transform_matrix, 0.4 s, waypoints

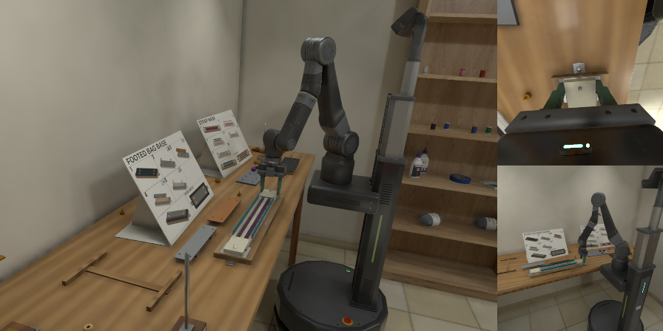R 316 233 36, 0 0 -100, -100 0 0, 58. Base. Camera 68 1531 571, 25 -92 -31, -96 -28 6
matrix: 0.002 -1.000 -0.002 0.316 -1.000 -0.002 0.000 0.233 0.000 0.002 -1.000 0.036; gripper: 0.058
base: 0.000 0.000 0.000

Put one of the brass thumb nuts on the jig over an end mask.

matrix: 0.002 -1.000 -0.001 0.317 -1.000 -0.002 0.000 0.234 0.000 0.001 -1.000 0.041; gripper: 0.073
